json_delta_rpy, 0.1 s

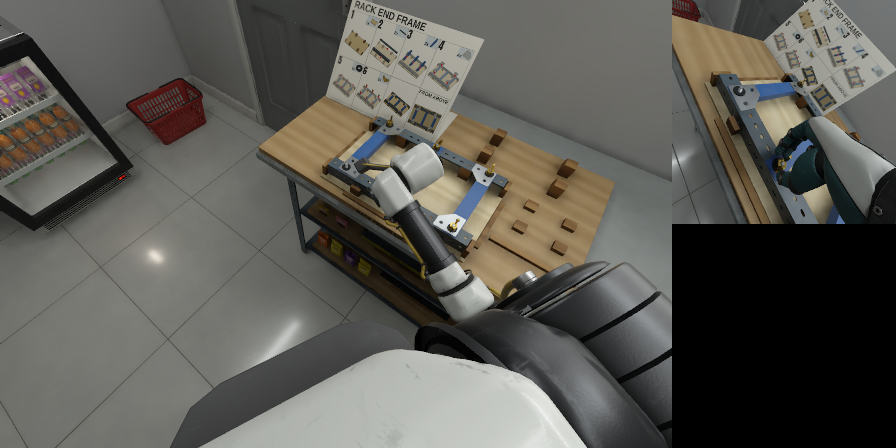R 431 -376 101, 0 0 -100, 84 -54 0, 18, tips 6 29 124, 23 62 126, 8 63 125, -10 41 64, -22 40 58. Base. Head -26 57. Camera 55 -31 709, 48 -24 -84, -44 -90 0

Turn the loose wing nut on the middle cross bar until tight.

{"arm": {"position": {"x": -0.5, "y": -0.7, "z": 0.0}, "grip": 0.16}}
